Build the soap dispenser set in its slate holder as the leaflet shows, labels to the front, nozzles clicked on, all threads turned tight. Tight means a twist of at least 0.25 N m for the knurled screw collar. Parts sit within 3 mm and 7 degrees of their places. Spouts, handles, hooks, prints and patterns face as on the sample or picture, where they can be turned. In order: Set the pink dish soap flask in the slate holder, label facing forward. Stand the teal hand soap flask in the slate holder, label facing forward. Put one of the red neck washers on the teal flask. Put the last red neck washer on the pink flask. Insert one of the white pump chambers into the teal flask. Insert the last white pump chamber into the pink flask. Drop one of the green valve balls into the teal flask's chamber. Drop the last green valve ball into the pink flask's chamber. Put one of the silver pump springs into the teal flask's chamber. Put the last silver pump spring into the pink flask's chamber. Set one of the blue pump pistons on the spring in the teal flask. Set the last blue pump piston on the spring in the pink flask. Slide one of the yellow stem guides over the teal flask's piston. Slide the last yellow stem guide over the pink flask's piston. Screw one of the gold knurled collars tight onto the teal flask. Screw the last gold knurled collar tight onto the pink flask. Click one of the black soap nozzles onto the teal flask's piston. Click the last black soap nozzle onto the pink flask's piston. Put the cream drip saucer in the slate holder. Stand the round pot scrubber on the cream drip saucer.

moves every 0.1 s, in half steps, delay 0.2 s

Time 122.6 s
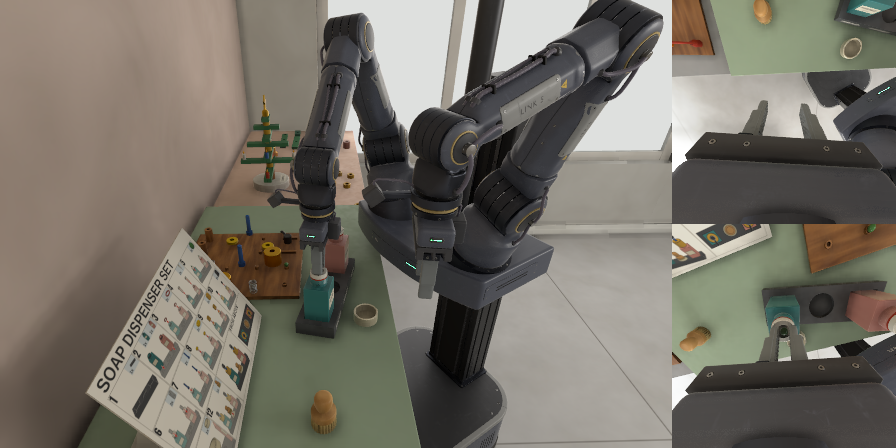C530 R491628427500600500519500598021e507522487 L533599376500600500512500599046e599514411

hold
hold
R500496503
R499482504
R495468511
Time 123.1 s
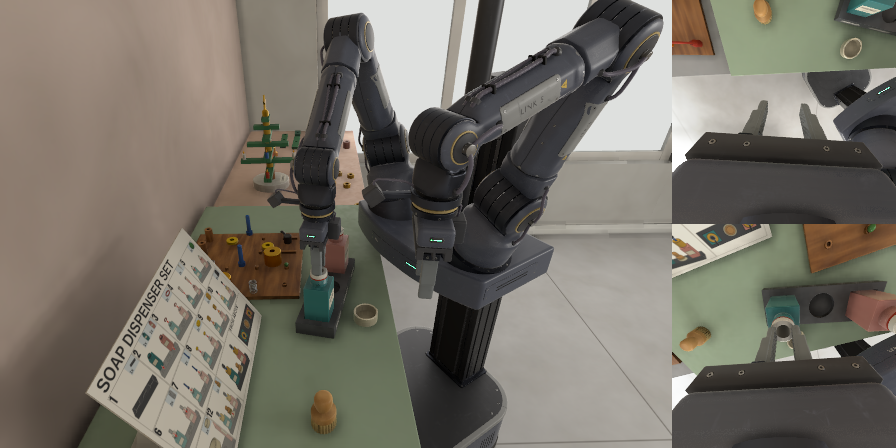C530 R491628427500600500519500598021e507522487 L533599376500600500512500599046e599514411

R485464536498502499500
R472474561500504500506
R460494582500504500500
R457514589500504500500
R454530593500504500500
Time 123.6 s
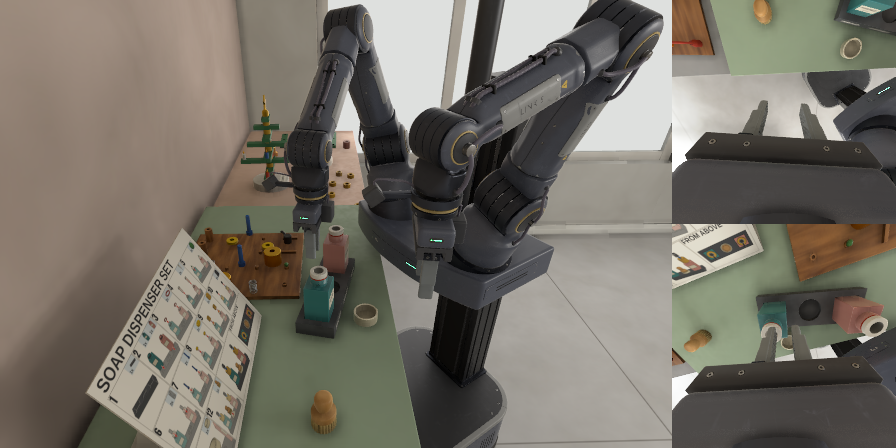C530 R487622433500600500520500598021e507519495 L533599376500600500512500599046e599514411

R457538589500504500500
R458546588500504500500
R460552584
R462558578502504501500
R465564573
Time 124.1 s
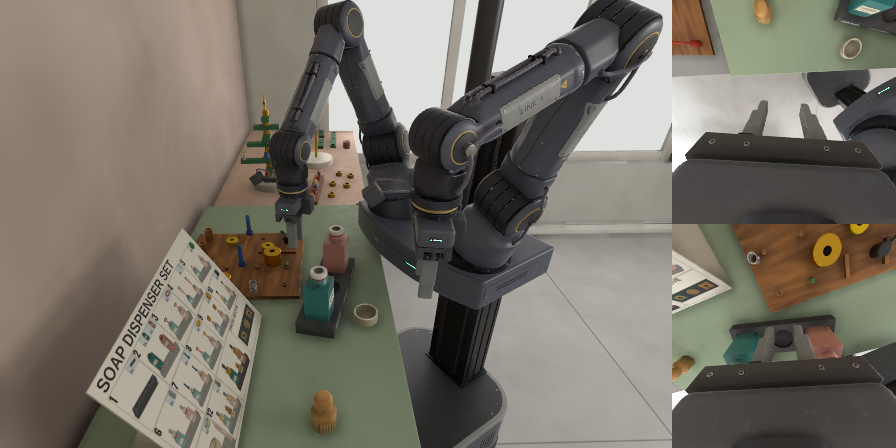C530 R475632458500600500524500597027e502517507 L533598377500600500512500599046e599514411

R471568562500504500500
R477568550
R486556530
R495540514
R499520504
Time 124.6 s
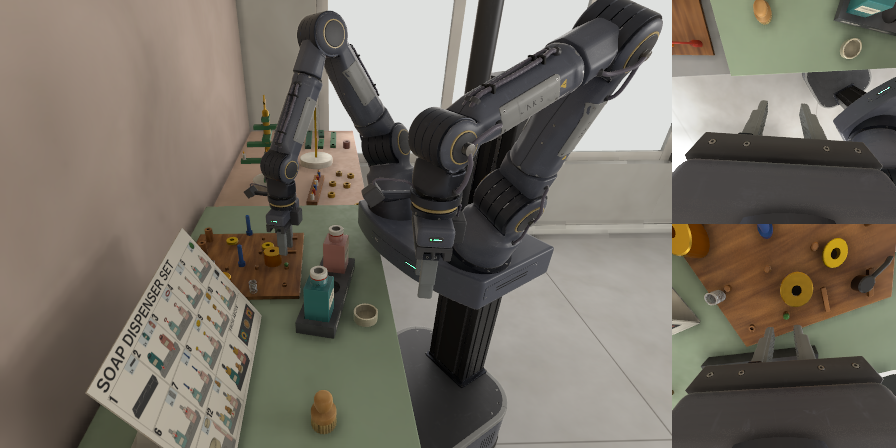C530 R468647473500600500527500596027e493522507 L533598377500600500512500599046e599514411

hold
R502498501
R502498501500502500500
hold
R500502500
R503516500
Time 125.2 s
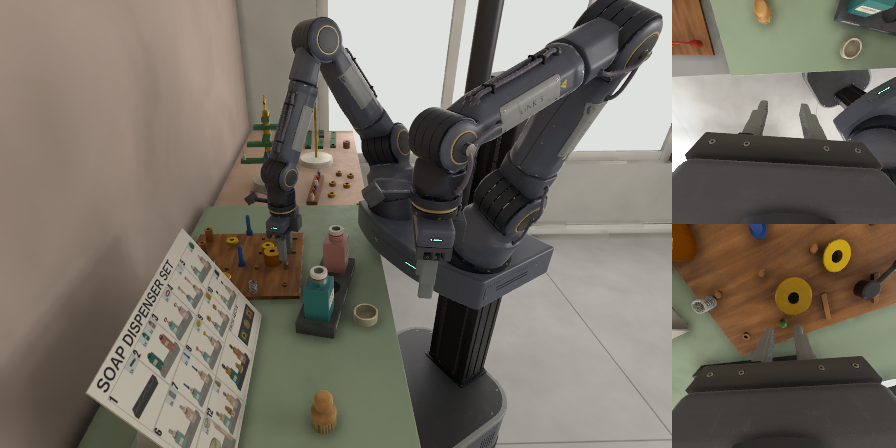C530 R467653475500600500527500596027e490525504 L533598377500600500512500599046e599514411

R503530500
R502536501
R499530502
R500516503
R502504501
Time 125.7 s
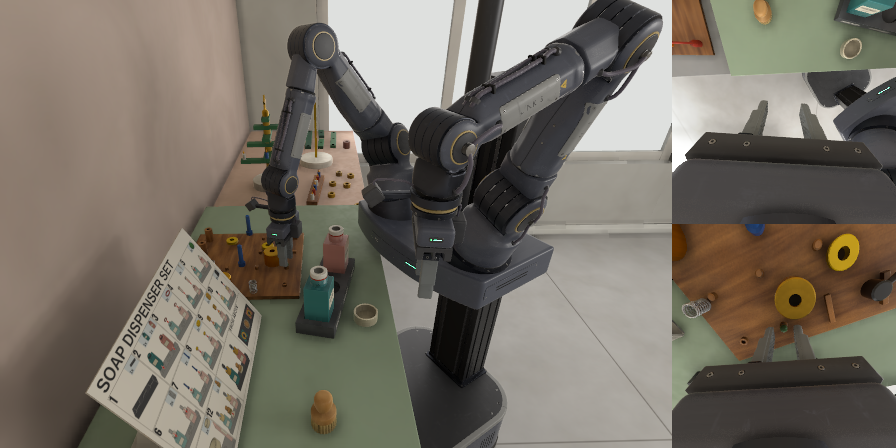C530 R467658475500600500527500596027e487528500 L533599377500600500512500599046e599514411

hold
R502498501499500502481
R502500501
hold
hold
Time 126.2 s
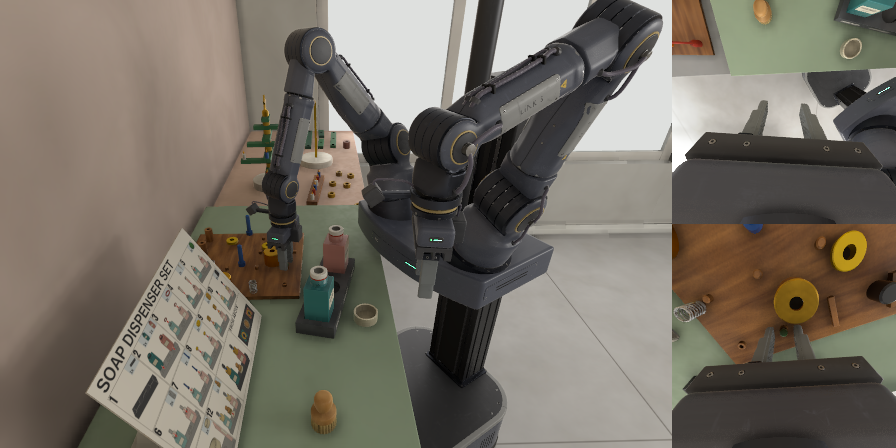C530 R467660475500600500527500596027e486529499 L533598377500600500512500599046e599514411

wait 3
R499500502500500500497
hold
hold
R502482501
R503462502
